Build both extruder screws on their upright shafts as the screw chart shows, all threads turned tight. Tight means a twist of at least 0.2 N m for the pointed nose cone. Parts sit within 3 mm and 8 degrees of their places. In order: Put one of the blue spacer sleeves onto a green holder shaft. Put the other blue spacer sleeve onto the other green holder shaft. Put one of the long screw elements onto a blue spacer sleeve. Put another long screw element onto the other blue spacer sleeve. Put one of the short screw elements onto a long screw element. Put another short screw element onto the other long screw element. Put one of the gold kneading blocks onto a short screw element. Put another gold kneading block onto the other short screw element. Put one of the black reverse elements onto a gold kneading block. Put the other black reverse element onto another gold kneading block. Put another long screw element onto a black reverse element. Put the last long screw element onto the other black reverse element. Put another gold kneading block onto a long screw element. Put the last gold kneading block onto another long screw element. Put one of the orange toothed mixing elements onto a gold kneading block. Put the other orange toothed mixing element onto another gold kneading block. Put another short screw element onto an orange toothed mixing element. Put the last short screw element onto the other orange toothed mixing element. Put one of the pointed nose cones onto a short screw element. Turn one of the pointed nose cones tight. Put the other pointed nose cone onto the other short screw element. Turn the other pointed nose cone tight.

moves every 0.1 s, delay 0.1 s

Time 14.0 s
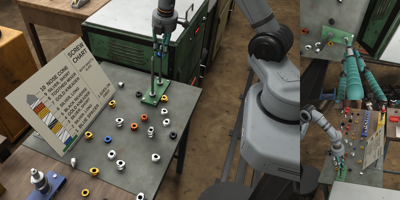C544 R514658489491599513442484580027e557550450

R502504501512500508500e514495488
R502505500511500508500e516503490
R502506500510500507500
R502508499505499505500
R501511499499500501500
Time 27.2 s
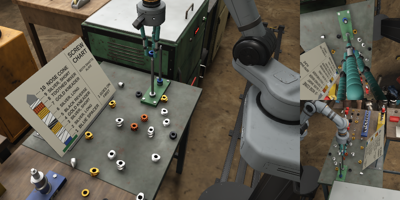C544 R504643469500600500599500514027e547545439

hold
R500501500
R500503500
R500505500500501500500
R500505500
R500505500
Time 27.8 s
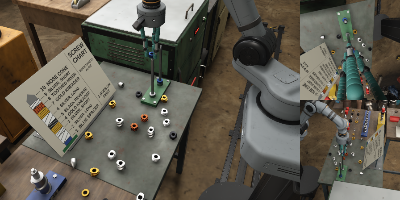C544 R504644469500600500599500513027e547545439

R500505500
R500505500
R500505500
R500505500
R500505500
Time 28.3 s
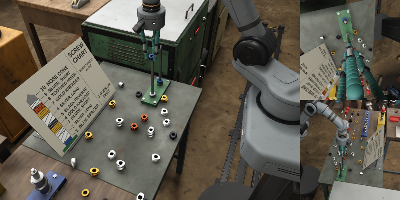C544 R504647469500600500599500513027e546546440

R500505500
R500505501
R500505501
R499506501
R499505502
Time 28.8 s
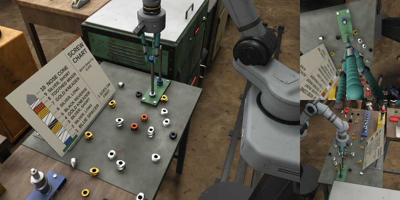C544 R504649469500600500599500513027e546547440

hold
hold
R499506501
R500511500
R500514500
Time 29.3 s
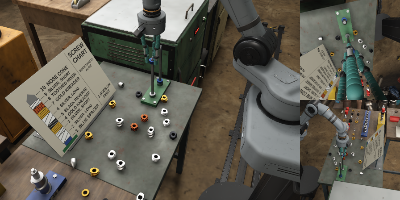C544 R504653469500600500599500513027e544548441

R500512499
R500509500501500495500
R499505500501500489500
R498505499502500484500
R498505500503500482500
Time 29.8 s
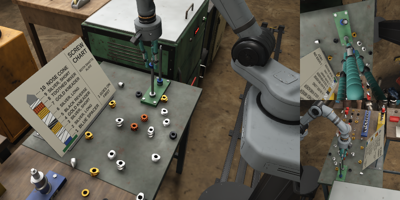C544 R504657469511599501599489513027e539551441

R498506500503499481500
R498507500503499482500
R498507500503500484505
R498506499502500488500
R498508500
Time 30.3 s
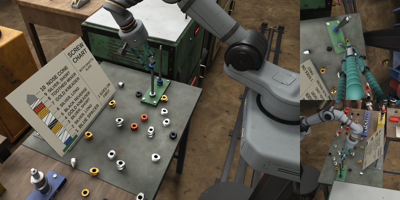C544 R503659469544589505589455511029e517568439

R498511500500499502500
R498515500
R498521500499500503500
R498531500
R498537499
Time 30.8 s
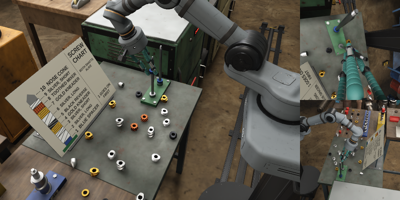C544 R503667469542591505590458512029e517570440

R499540499
R499541500
R499539499
R499534499
R499525499
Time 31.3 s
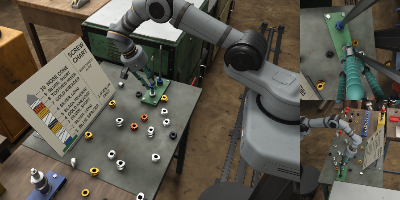C544 R503688469542591505590458512029e512583443

R499516500
R499507500
R499502499
hold
hold
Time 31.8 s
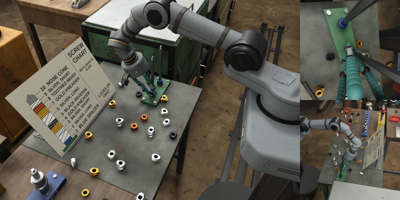C544 R503695469542591505590458512029e510589444

R499499499500500500514
hold
hold
hold
R501500501
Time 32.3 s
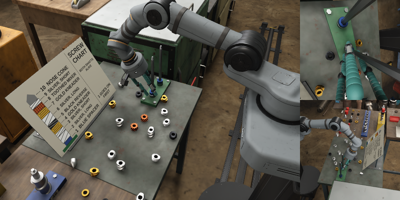C544 R503694468542591505590458512043e510588443

hold
R500498501
R496490500
R492480499
R493466499
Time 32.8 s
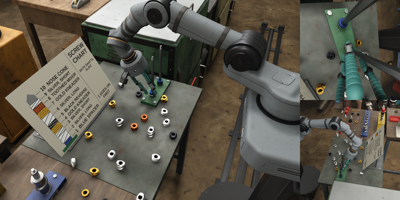C544 R501690469542591505590458512043e510586443

R497454500
R501447500500500503500e520461497
R503446500499500508500
R505446500498501512500
R503447500497501516500
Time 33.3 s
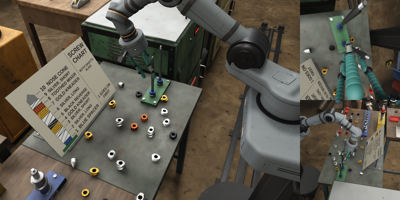C544 R501663469530595505594469512043e523563441

R502447499496500518500
R503449499496499517500
R502459496497493514500
R500472491497487510500
R499484487497483505500
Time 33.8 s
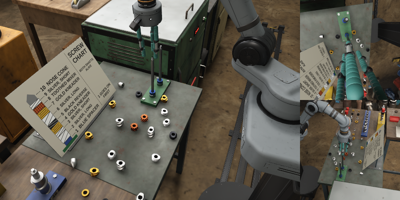C544 R502639467502600501597498523043e547544437

R499492487498482502500
R499497486499481501500
R500499486499481500500
R500501487500481500500
R500503487500482500500
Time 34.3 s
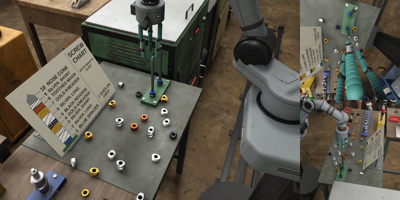C544 R502637459499600500583500556043e550542433

R500506486499482500500
R500508487499481500500
R500509487500481500500
R500510486500481500500
R500511486500481500500
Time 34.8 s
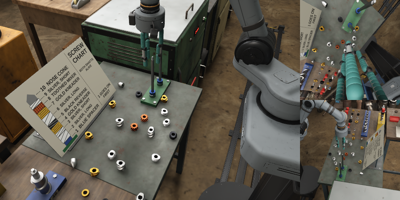C544 R502641452500600500558500581043e550541430

R500512487500481500500
R500512487500481500500
R500513486499481500500
R500514486499481500500
R500515486500481500503
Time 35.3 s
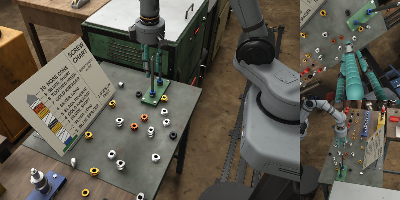C544 R502648445500600500529500596043e548542429

R499515487500482500500
R499515486500482500500
R500516486500481500500
R500516487499481500500
R500516487499481500500
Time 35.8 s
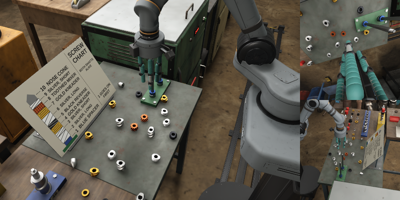C544 R501656438500600500494500600046e544543426

R500517487500481500500
R500517486500481500500
R500517486499481500500
R500517486499481501500
R500517487500482500500e493509495
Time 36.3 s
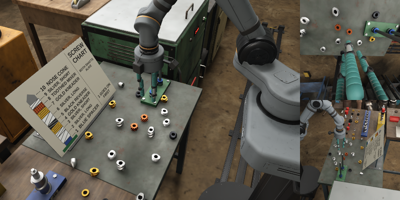C544 R501666431501600500459500591046e539547424

R500517487500482500500
R500517487500481500500
R500517487499481500500
R499517486499481501500
R500518487500481501500
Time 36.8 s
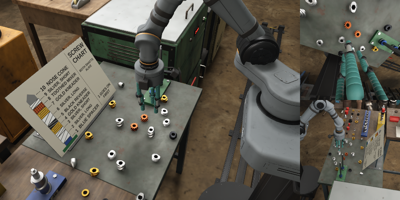C544 R501675423501600500429501571046e534552421

R500520487500481500500
R500526487500482500500
R500530488500484500500
R500528492500489500500
R500522496499494501500
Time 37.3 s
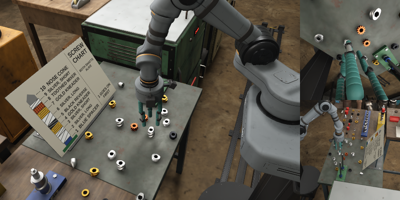C544 R501690416501600501410500543046e524562416

R500512498
R500504500500500500500
hold
hold
R501506500
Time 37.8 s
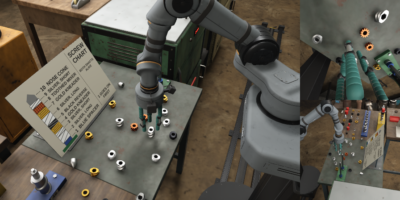C544 R501693416501600500409500541046e522565416

R502513500
R501515499
R501514499
R501508500
R501503500500500501500
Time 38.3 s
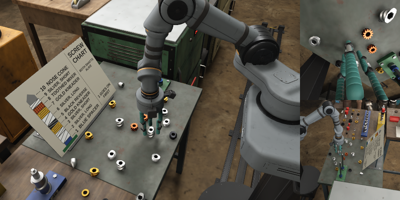C544 R501700416501600500409501541046e519570416

R500500500
hold
R500500500500500500483
hold
hold
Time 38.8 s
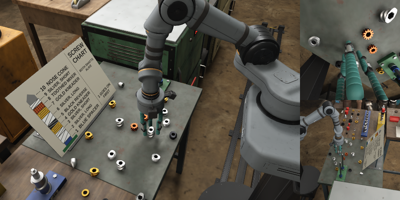C544 R501700416500600500409500541038e519570415

hold
hold
hold
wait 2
R500490501
R500479501
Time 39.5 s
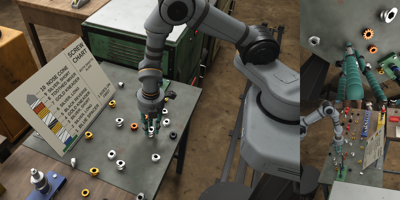C544 R502699416500600500409500541031e520569416

R500466505
R502457510500501500500
R503455521500502500500
R505458530500503499500
R506461535500503499500
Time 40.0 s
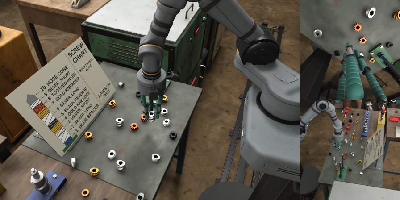C544 R503677424500600500410500544031e533553421

R505462537500503500500
R505462537500503500500
R505462537500503499500
R505462538500503499500
R505462538500503499500
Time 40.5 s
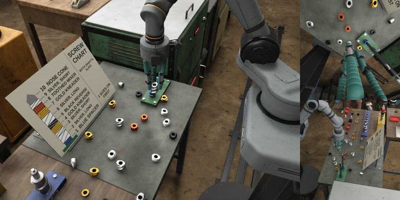C544 R506656444500600499413500549031e548544430

R506463539500503500500
R506464539501503500500
R506466541501503500500
R506469543500503500500
R507475547500504499500
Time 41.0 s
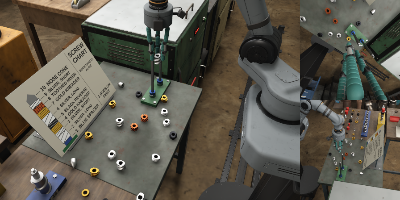C544 R510637465499600499416500553031e556542437

R507482550501504499500
R506493549501504500500
R506503545500504500500
R505511530
R502515515501501500500
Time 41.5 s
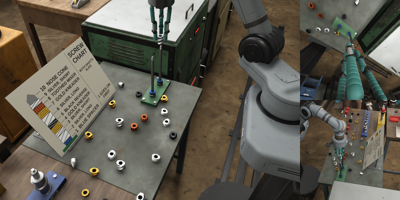C544 R513635489501600498419501559031e554548450

R500510504
R500503500
hold
hold
R500505500
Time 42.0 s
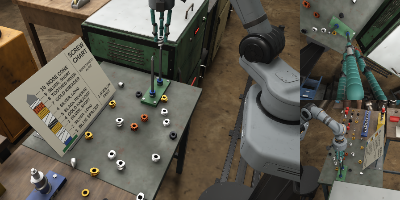C544 R513638490500600500419501559031e554549450

R500511500501499501500
R500514500
R500513500
R500513500
R500514500
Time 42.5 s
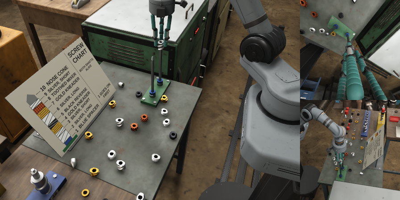C544 R514645490500600500419500559031e553550451

R500517500500500500500e499508506
R500522500
R500524500
R500521500500500501500
R500514500503500505500
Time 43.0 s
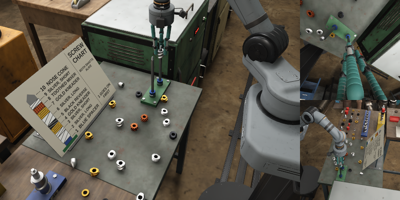C544 R513656490500600500419500559031e552554454

R501507500507500510500
R502502499510500513500
R501502499511500515500
R501503499510500515500
R501504499509499514505
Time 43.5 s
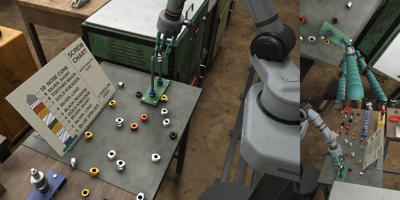C544 R514658489475595518423469556033e564547449

R501505500508499512500
R501506500507500509500
R501509501503500503500
R500513501498500498504
R500520501497500496500
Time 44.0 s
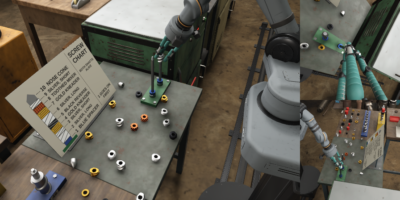C544 R515662489464590526428456553035e570549448

R500523501
R500530500
R500538501
R500541501
R500537501
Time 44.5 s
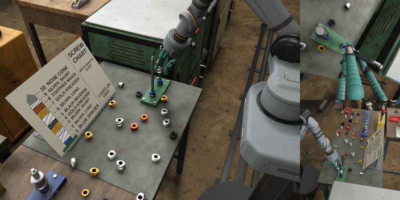C544 R514677489466591525427458553035e566559451

R500527500500500500500
R500517500
R501508500
hold
R501500500
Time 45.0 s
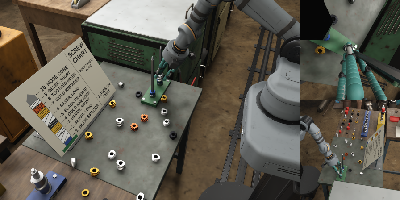C544 R514688489466591525427458553034e565571452

hold
R500501500500500500513
hold
hold
R500499500
R501498500
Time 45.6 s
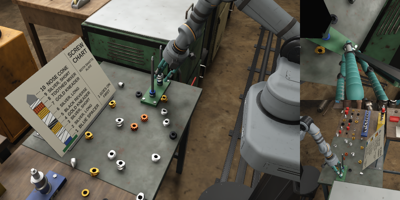C544 R515688489466591525427458553048e565571453

R503490498
R505479496
R504465497499500499500
R501456500498500498500
R498459501496499496500
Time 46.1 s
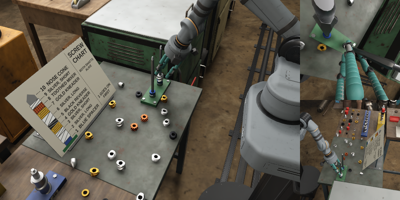C544 R516676488466591524426458553048e567557451

R498469501495500493500
R499473501495500492500
R498471501494500491500
R499461502492500488500
R498452502491501485500
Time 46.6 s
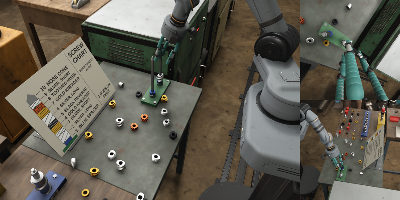C544 R515658488478596515422473556048e564547448

R495451499490504485500
R492457494491508487500
R489472488494513491500
R486487483497517495500
R484496481498519498500
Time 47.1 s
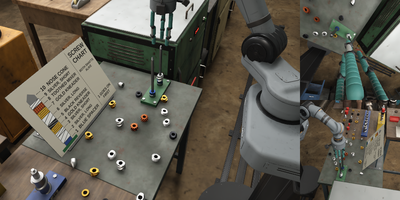C544 R512637484498600501428498569047e554547446

R484499480499519499500
R484500481500519499500
R485500481500519500500
R485501480500520500500
R485502480500519500500
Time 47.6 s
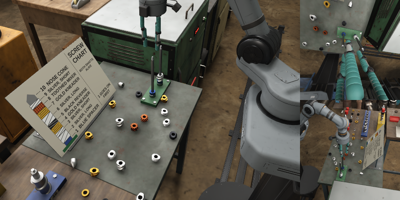C544 R503637474500600500457500590048e549546441

R484503481500519500500
R484505481500519500500
R485507481500519500500
R485509481500519500500
R485512481500519500500
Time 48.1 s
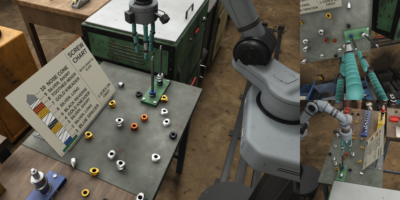C544 R496639465500600500489500599047e544546437

R485514481500519500500
R485516480500519500500
R484518480500519501500
R485521481500519501500
R485523481500519500500
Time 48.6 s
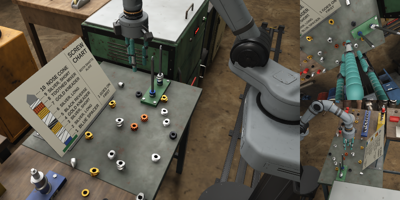C544 R487647454500600500525500597048e536549432

R485524481500519500500
R484526481501519501500
R485528481501520501500
R485530481500519500500
R485530481500519500500
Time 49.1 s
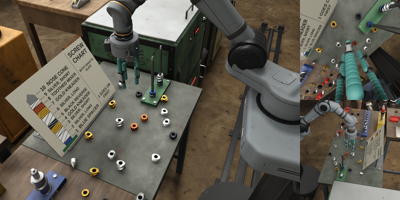C544 R478663443501600500561499579048e522556427

R485531481500519501500
R485531481500519501500
R485532481500519501500
R486536483501518501500
R489539486501514501500
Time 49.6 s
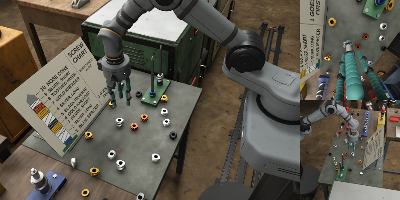C544 R470680432501600500585500553048e510568422

R493533491500508501500
R497524496500504501500
R499512500
hold
hold
